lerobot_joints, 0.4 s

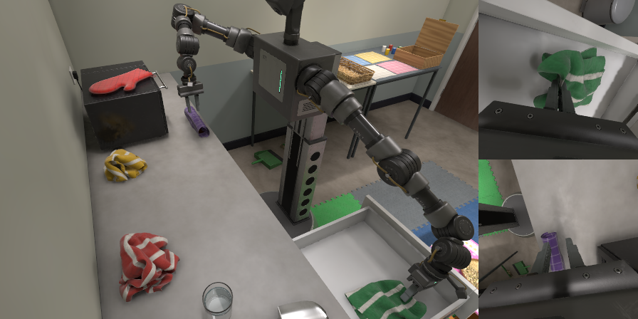R joints 114 32 -110 122 -63 13 91, 451 -162 1082, 0 17 -98, 100 0 0, 30. L joints -32 68 -65 16 52 46 31, 82 851 809, 43 0 -90, 90 0 43, 4. Torso joints 807. Camera 766 1016 1739, -33 -70 -63, -90 43 0
{"right_j1.pos": 114.1, "right_j2.pos": 31.5, "right_j3.pos": -110.4, "right_j4.pos": 122.1, "right_j5.pos": -62.6, "right_j6.pos": 13.4, "right_j7.pos": 91.1, "right_grip.pos": 27, "left_j1.pos": -31.6, "left_j2.pos": 67.7, "left_j3.pos": -65.0, "left_j4.pos": 16.1, "left_j5.pos": 51.9, "left_j6.pos": 46.1, "left_j7.pos": 31.4, "left_grip.pos": 3, "t1.pos": 807.0}

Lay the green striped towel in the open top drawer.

{"right_j1.pos": 114.1, "right_j2.pos": 31.5, "right_j3.pos": -110.4, "right_j4.pos": 122.1, "right_j5.pos": -62.6, "right_j6.pos": 13.4, "right_j7.pos": 91.1, "right_grip.pos": 27, "left_j1.pos": -32.1, "left_j2.pos": 68.4, "left_j3.pos": -69.1, "left_j4.pos": 16.3, "left_j5.pos": 52.5, "left_j6.pos": 44.7, "left_j7.pos": 33.3, "left_grip.pos": 0, "t1.pos": 807.0}
